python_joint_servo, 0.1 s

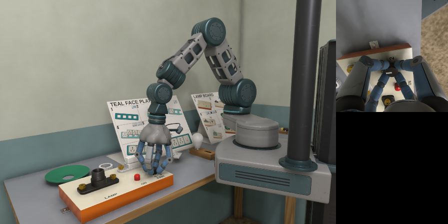R joints 55 -110 26 117 0 31 -48, 374 173 58, 7 10 -99, -21 97 8, 25, tips 0 -22 156, 22 0 155, 0 22 156, -23 0 156. Torso joints 591. Base. Camera -26 831 374, 45 -88 -15, -89 -45 -2
arm.servo_j([0.967, -1.922, 0.454, 2.034, 0.003, 0.535, -0.830])
arm.gripper.move(0.025)
arm.move_thumb(0.000, -0.022, 0.156)
arm.move_index(0.022, 0.000, 0.155)
arm.move_middle(0.000, 0.022, 0.156)
arm.move_ring(-0.023, 0.000, 0.156)
torso.move(0.591)
base.move(0.000, 0.000, 0.000)

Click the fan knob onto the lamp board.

arm.servo_j([0.966, -1.920, 0.460, 2.038, 0.001, 0.525, -0.829])
arm.gripper.move(0.010)
arm.move_thumb(0.000, -0.003, 0.145)
arm.move_index(-0.008, 0.000, 0.137)
arm.move_middle(0.000, -0.010, 0.136)
arm.move_ring(0.008, 0.000, 0.138)
torso.move(0.590)
base.move(0.000, 0.000, 0.001)
